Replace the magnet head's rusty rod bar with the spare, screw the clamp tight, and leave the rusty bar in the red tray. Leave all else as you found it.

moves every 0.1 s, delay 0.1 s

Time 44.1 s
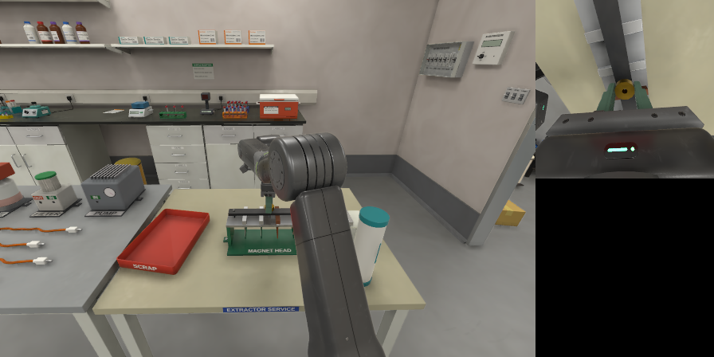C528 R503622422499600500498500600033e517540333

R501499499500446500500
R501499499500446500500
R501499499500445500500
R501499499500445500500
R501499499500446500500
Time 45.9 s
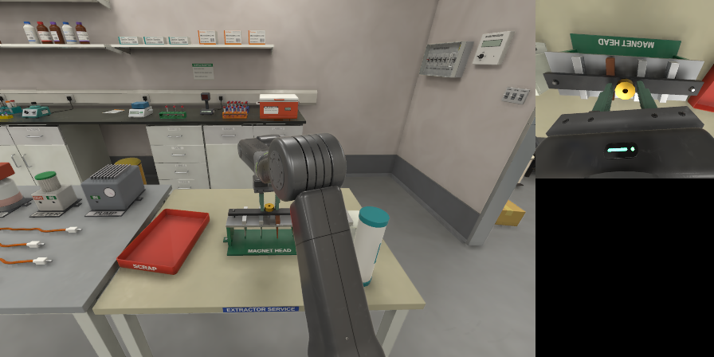C528 R503622421500600499401500483043e516540333

R500500499500523500500
R500500499501543500500
R500499499500553500500
R500498498500554500500
R500499499500554500500
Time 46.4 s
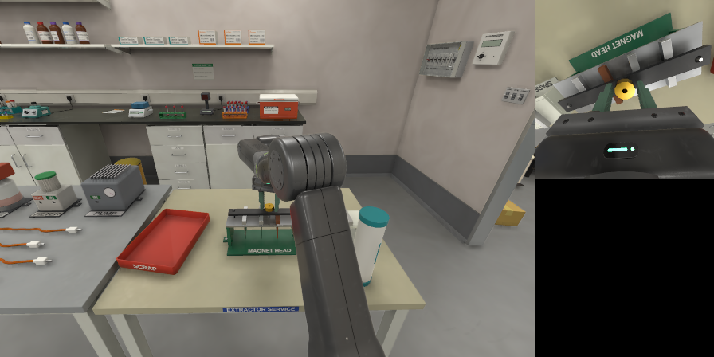C528 R503622422500600500407500537043e516540333

R500499499500555500500
R501499499500555500500
R501499498500554500500
R500499498500554500500
R500499499500555500500
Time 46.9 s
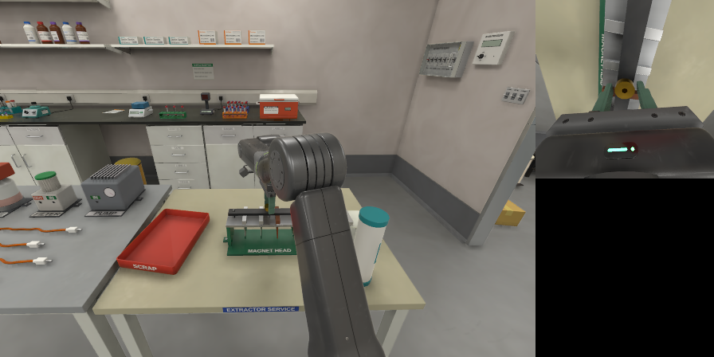C528 R503622421500600500483500599043e517540333

R500499499500555500500
R501499499500554500500
R501499499500554500500
R500499499500555500500
R500500499500555500500
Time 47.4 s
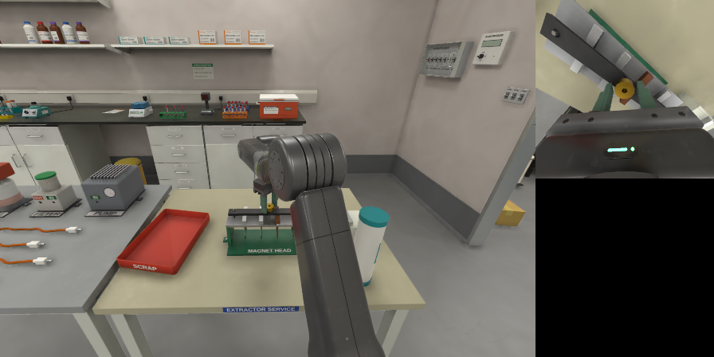C528 R503622422500600500576500565043e517540333

R500500498500554500500
R501499498500554500500
R500498499500554500500
R500499499500554500500
R500500499500555500500
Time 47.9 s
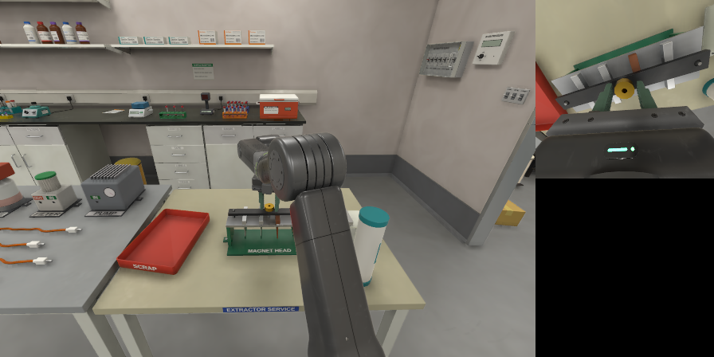C528 R503622422500600500595500469043e516540333

R501499499500555500500
R501499499500554500500
R500499499501554500500
R500499499501555500500
R500499498500555500500
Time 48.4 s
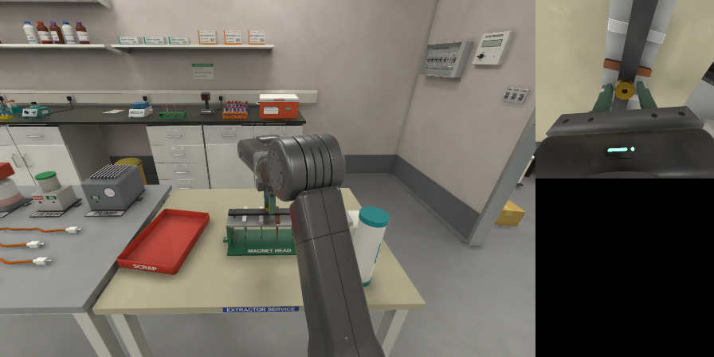C528 R503622422501600500522500403043e516540333

R501499498500554500500
R501499499500554500500
R500499499501551500500
R500499499501532500500
hold
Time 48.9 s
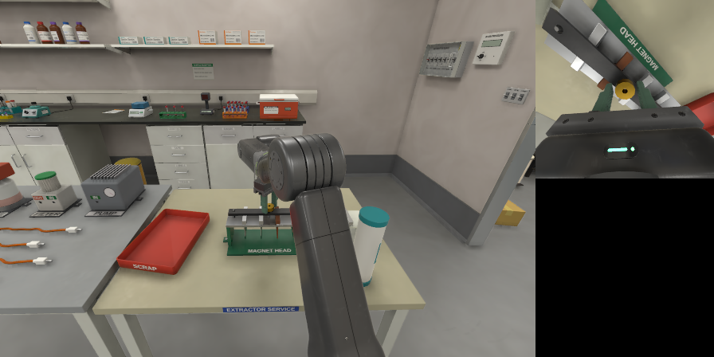C528 R503622422500600500429500429043e516540333

hold
R500499499500500500460
R500499499500500500460
R500500499500500500460
hold
R501499498500500500467
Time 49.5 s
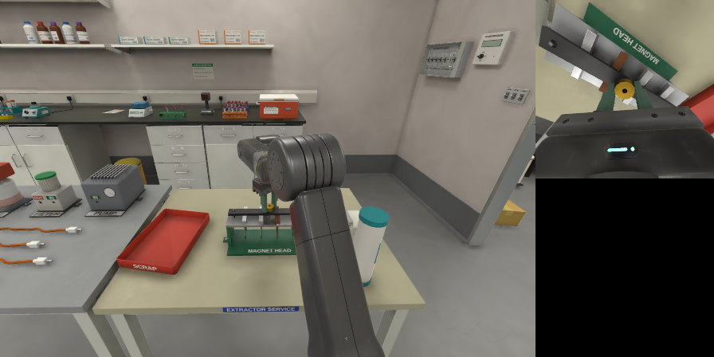C528 R503622422500600500423500437033e516540333

hold
R501499499500496500500
R501499499500477500500
R500499499500457500500
R500499499500447500500
R500498499500446500500
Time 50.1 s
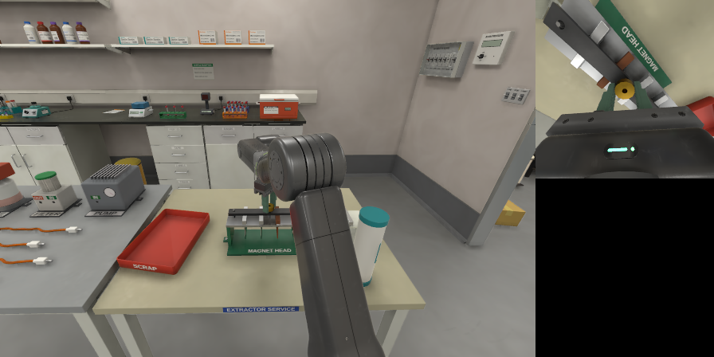C528 R503622422500600500440500420033e516540333

R501498499500446500500
R501498499500445500500
R501498499500445500500
R501498499500446500500
R500498499500446500500
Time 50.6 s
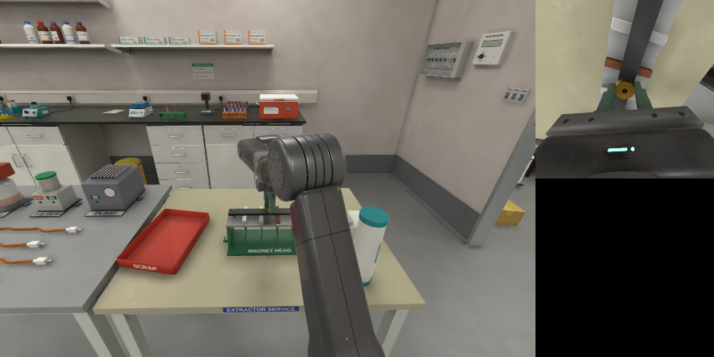C528 R503622422500600500546500411033e517540333

R500498499500445500500
R500497499500445500500
R501497499500446500500
R501497499500446500500
R501497499500445500500
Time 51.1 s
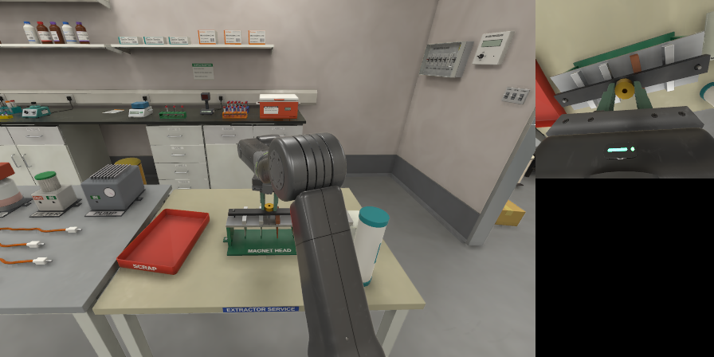C528 R503622422500600500600500494033e517540333

R500497499500445500500
R500497499500446500500
R500497499500446500500
R500496499500445500500
R501496499500445500500
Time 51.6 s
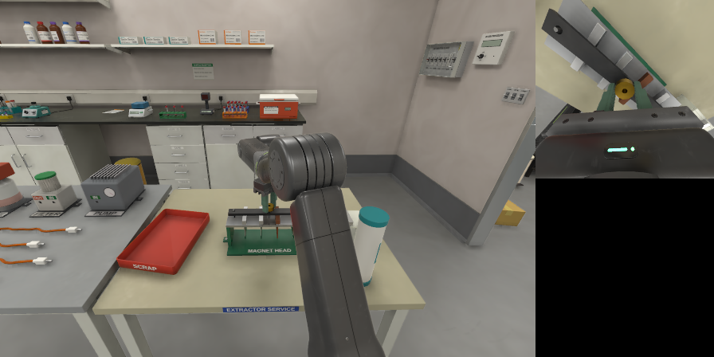C528 R503622422500600500557500582033e517540333

R501496499500446500500
R501496499500446500500
R500496498500445500500
R500496498500445500500
R500496498500446500500
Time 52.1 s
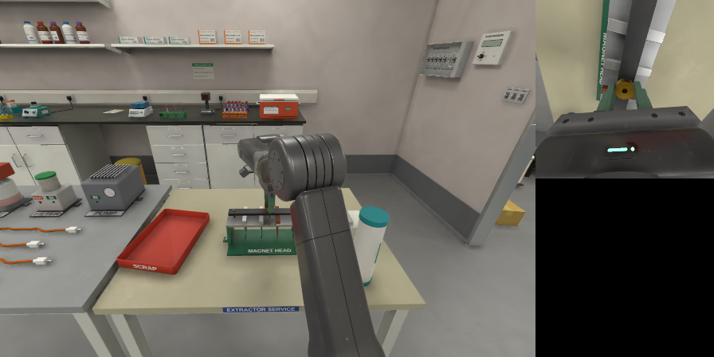C528 R503622421500600500459500591033e517540333

R501495499500446500500
R501495499500445500500
R501495499500445500500
R500495498500449500500
R500495498500469500500
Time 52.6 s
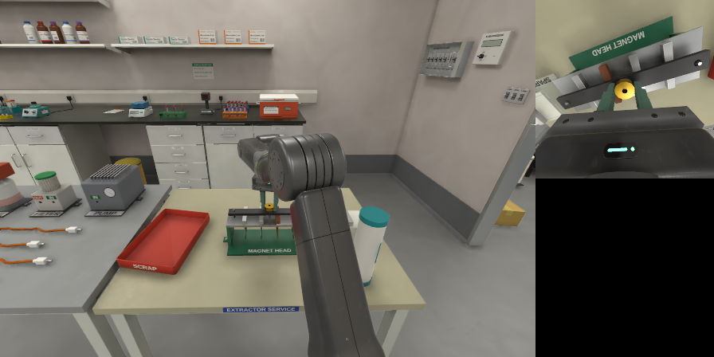C528 R503622421500600500401500512033e517540333

R500495498500489500500
hold
hold
R501497499
R501499499500500500510
hold
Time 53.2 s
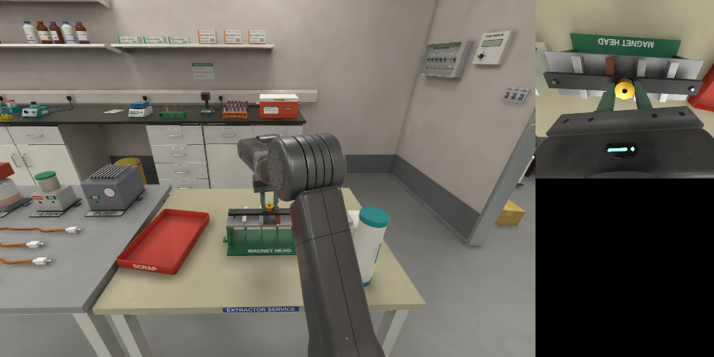C528 R503622421500600500401500483033e517540332

hold
hold
R500500498
hold
R500500498500504500500
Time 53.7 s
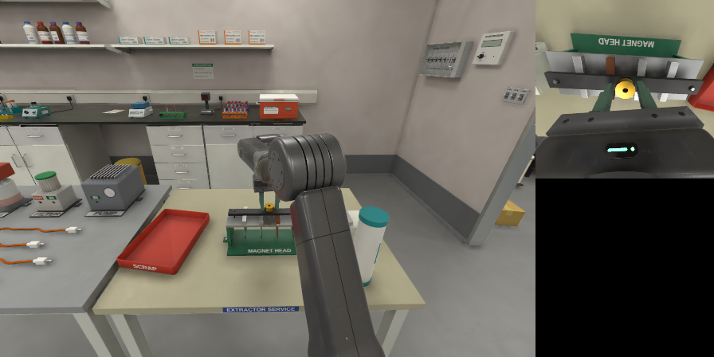C528 R503622422500600500401500483043e516540333

R500499499500523500500
R500499499500543500500
R500499499500552500500
R501499498500554500500
R501499498500555500500
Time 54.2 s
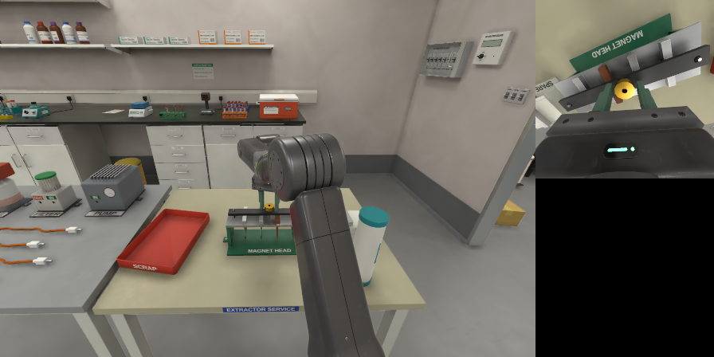C528 R503622422500600499407500536043e516540333

R500499499500555500500
R500499499500554500500
R500499499500554500500
R501499499500555500500
R501499499500555499500
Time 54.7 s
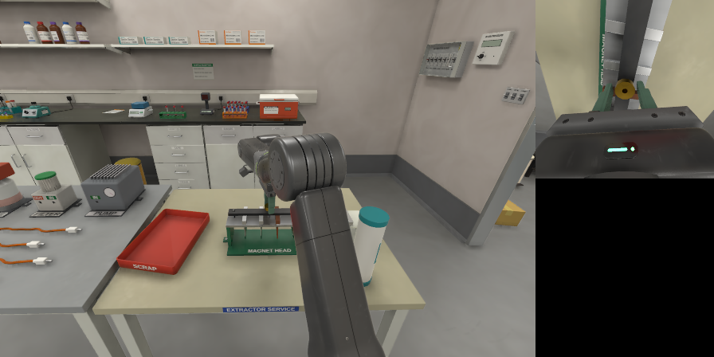C528 R503622421499600500483500599043e517540333

R500499499500554499500
R499499499500554500500
R500499499500555500500
R501499498500555500500
R501499498501554500500
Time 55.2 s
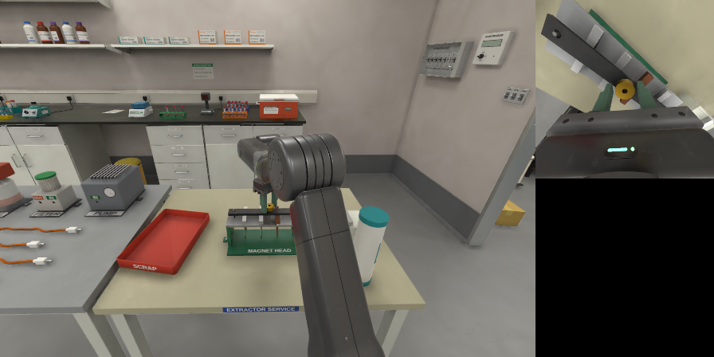C528 R503622422500600500576500565043e516540333

R500499499501554500500
R500499499500554500500
R500499499500555500500
R501499499500555500500
R501499499500554500500
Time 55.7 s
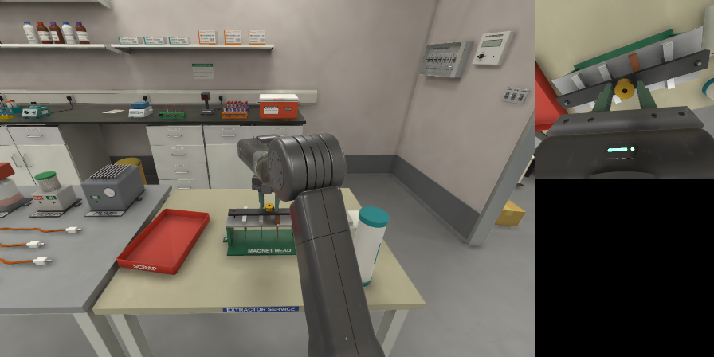C528 R503622422500600500595500469043e516540333

R500499499500554500500
R500499498501554500500
R500500498501555500500
R501499499500555501500
R500499499500554501500
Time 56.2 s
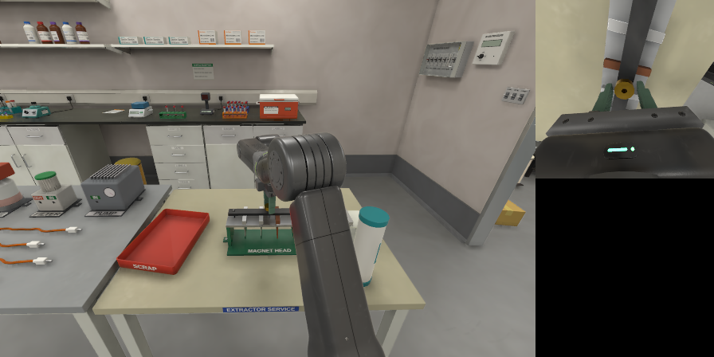C528 R503622421501600500522500402043e516540333

R500499499500554500500
R500499499500554500500
R501499499500551500500
R501499499500532500500
hold
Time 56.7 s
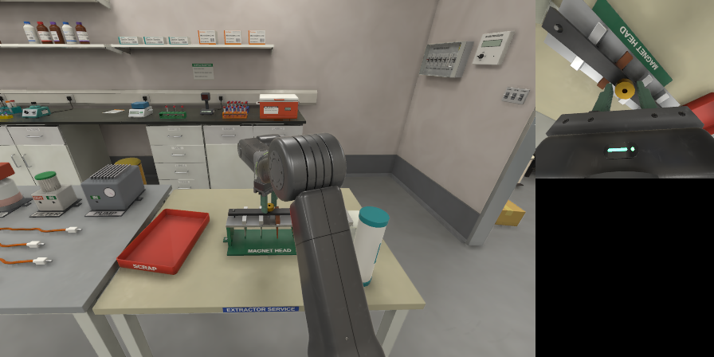C528 R503622422500600500429500429043e517540333

hold
R500499498500500500460
R500499498500500500460
R500499499500500500460
R500499499501500500466
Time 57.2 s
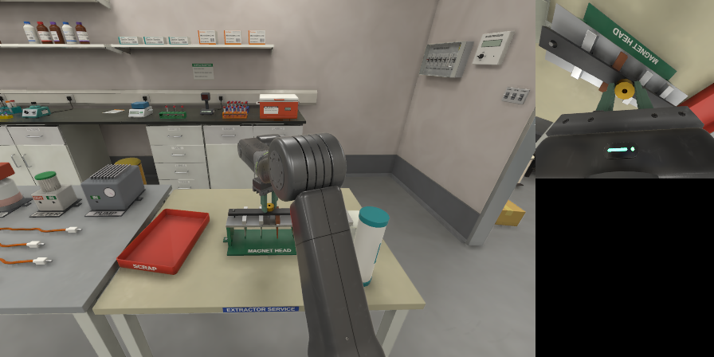C528 R503622421500600499423499436033e516540333

hold
hold
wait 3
R500499499500477500500
R500499499500454500500
R500499499500446500500
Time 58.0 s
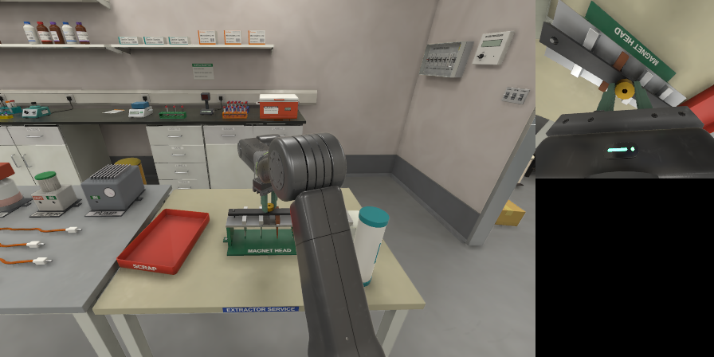C528 R503622422500600500432500427033e516540333

R500499499500446500500
R500498499501446500500
R500498499501446500500
R500498499500445500500
R500498499500445500500
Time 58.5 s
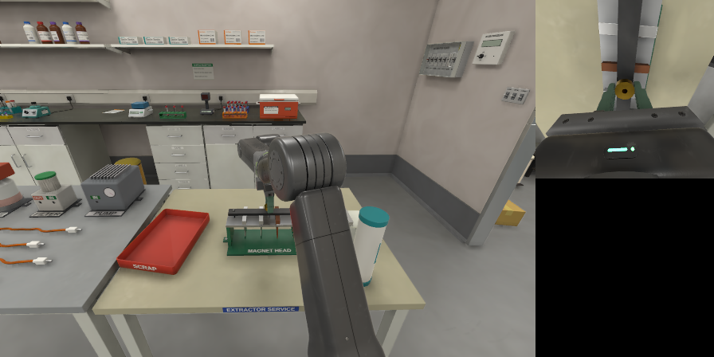C528 R503622422500600500527500404033e516540333

R500498498501446500500
R500498498500446500500
R500498498500445500500
R500497498500445501500
R500497498500446500500
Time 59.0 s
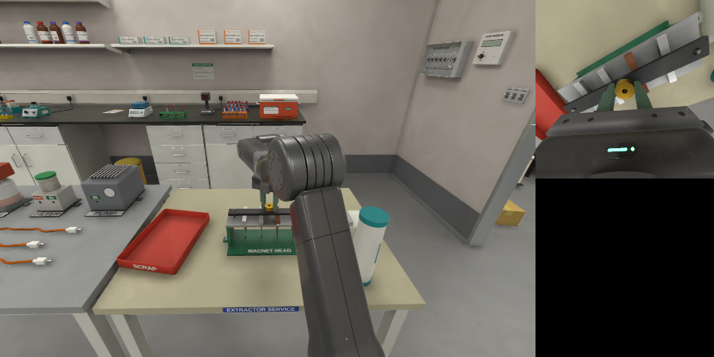C528 R503622422500600500596500474033e516540332

R500497498500446500500
R500497498500446501500
R501497498500445500500
R501497498500445500500
R501497498500446500500
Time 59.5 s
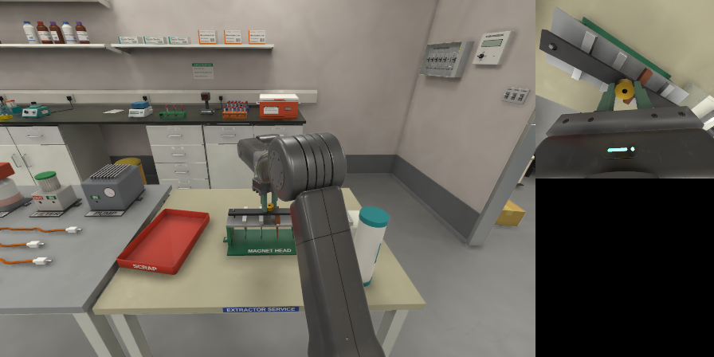C528 R503622421500600500572500569033e517540332

R501496498500446500500
R501496498500445500500
R501496498500445500500
R501496498500446500500
R501496499500446500500
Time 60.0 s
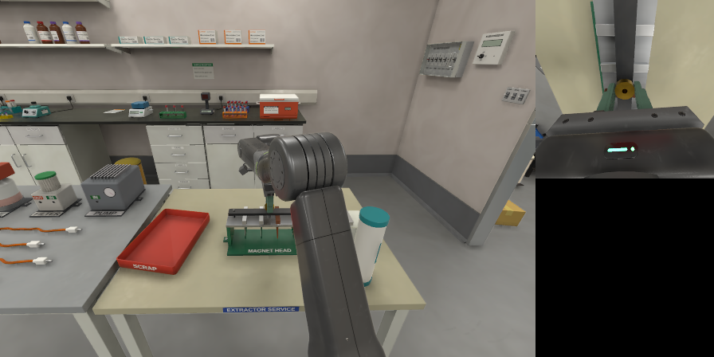C528 R503622421500600500488500599033e517540332

R501496499500445500500
R501496499500445500500
R501495499500446500500
R501495499500446500500
R501495499500449499500
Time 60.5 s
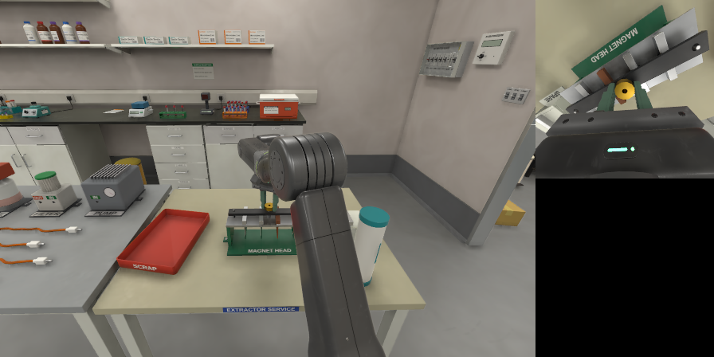C528 R503622421500600500405500532033e517540332

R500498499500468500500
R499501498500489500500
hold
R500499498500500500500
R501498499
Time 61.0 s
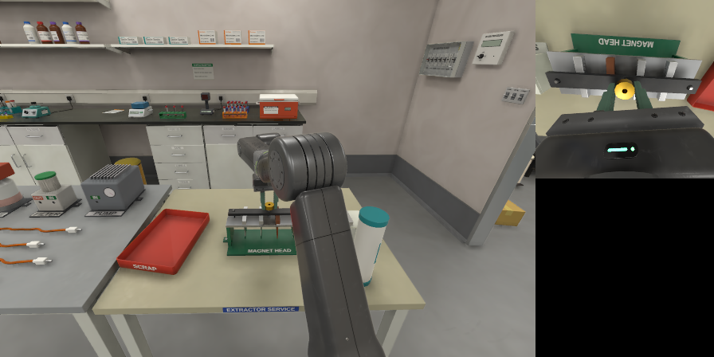C528 R503621421500600500401500484033e517540332

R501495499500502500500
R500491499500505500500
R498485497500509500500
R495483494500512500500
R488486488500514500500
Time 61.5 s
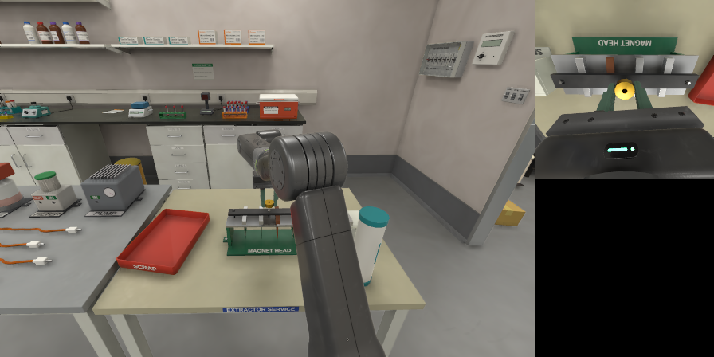C528 R502617421500600500400500491033e517539332

R480493482500516500500
R476497478500518500500
R475498476500518500500
R475499476500517500500
R474499477500517500500
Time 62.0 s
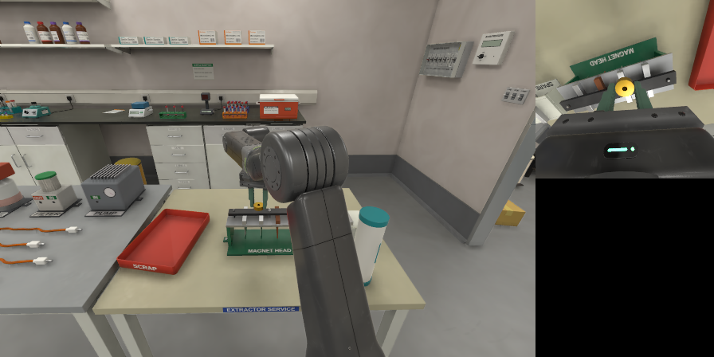C528 R492614412500600500402500522033e514535324

R474499477500518500500
R475499477500518500500
R477502478500518501500
R479505480500518501500
R481508481500518500500
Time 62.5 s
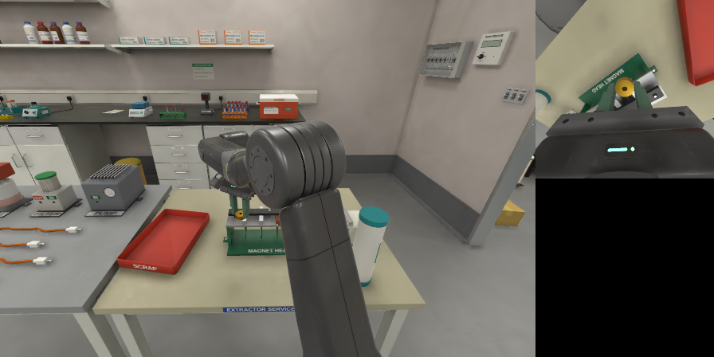C528 R479614401500600500413500550033e510532316

R482511483500518500500
R484514485500517500500
R487517487500517500500
R489521489500518500500
R490524491500518501500
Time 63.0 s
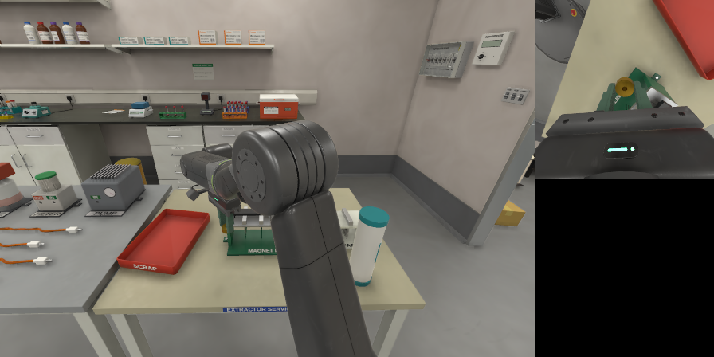C528 R469621392500600500437500578033e507531313

R493527493500518501500
R495529494500518500500
R496531495500517500500
R496532496500517500500
R497532496500517500500
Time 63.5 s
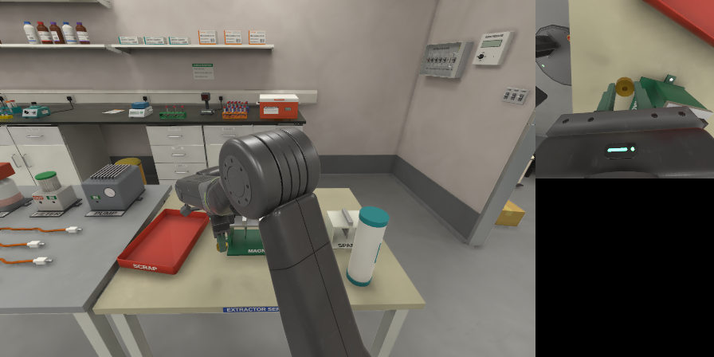C528 R464637388500600500467500594033e502534316

R497531496500517500500
R498526496500514501500
R498520497500511501500
R499514498500507500500
R500511499
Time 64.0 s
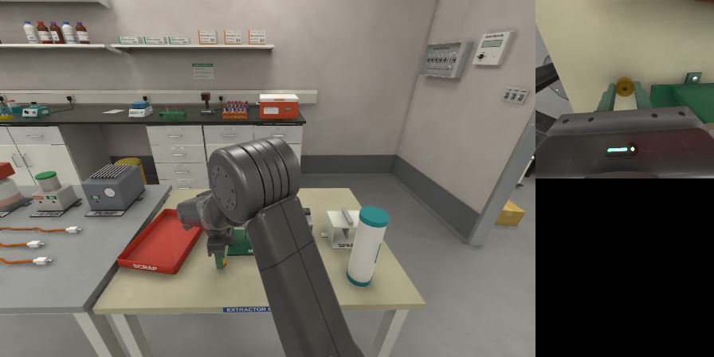C528 R463653386499600500495500600033e497539320

R501509500
R501509499
R501510499500500500500
hold
hold
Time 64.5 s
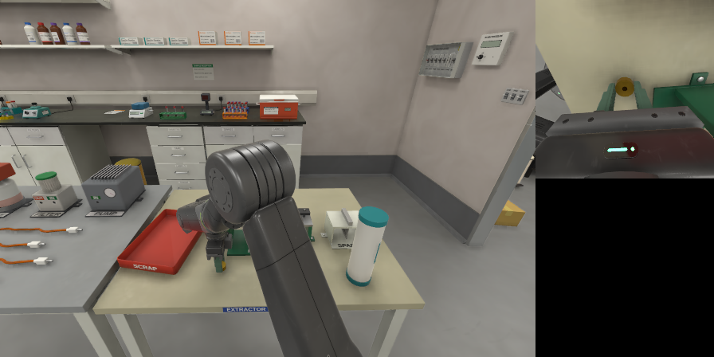C528 R462655387500600500497500600033e495540322

R501506499
R501502499500500500514
R501501499
hold
R501500499
hold
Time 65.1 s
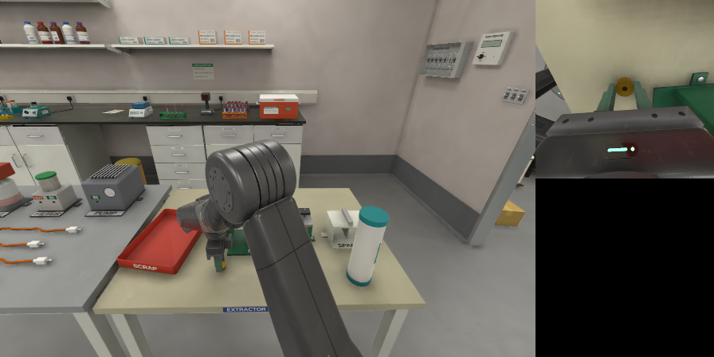C528 R462655386500600500498500600033e496540321

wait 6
R501500500
hold
hold
hold
R501493500
R502485501
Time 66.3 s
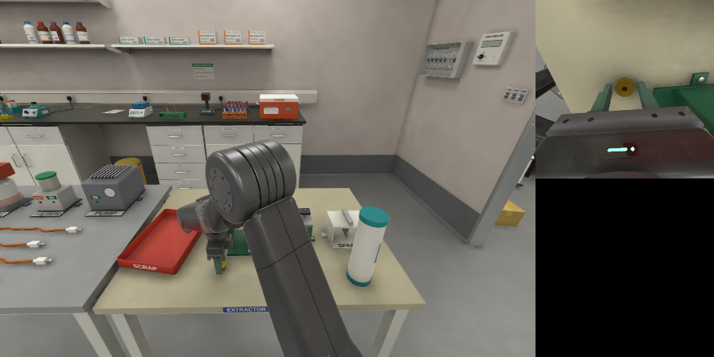C528 R463655386500600499497501600047e496540321

R504474502
R505464503
R506455504
R507450505
R512450509
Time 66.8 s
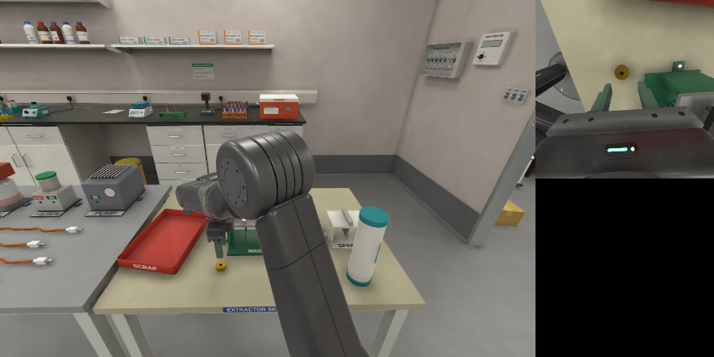C528 R465637388500600500497500600047e501535316

R518454514
R526463522
R533473528
R538485532
R541494533
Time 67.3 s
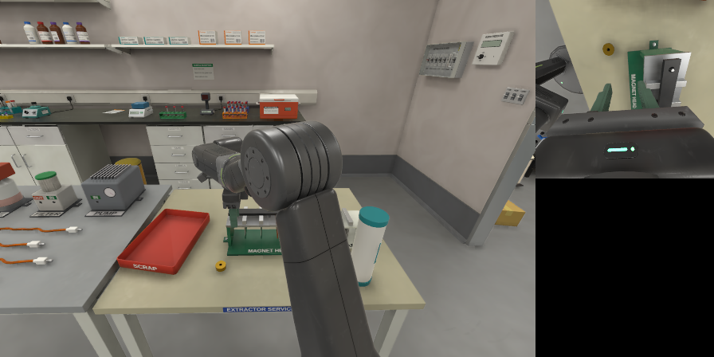C528 R475617398500600500497500600047e509532316

R541498534
R541500534
R539502533
R535505529
R522514517
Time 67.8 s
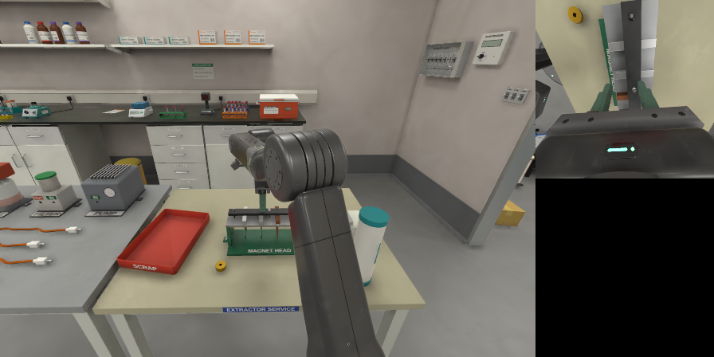C528 R499617418500600499497501600047e515537328

R509522506
R502520500
R501514498
R500507498
hold
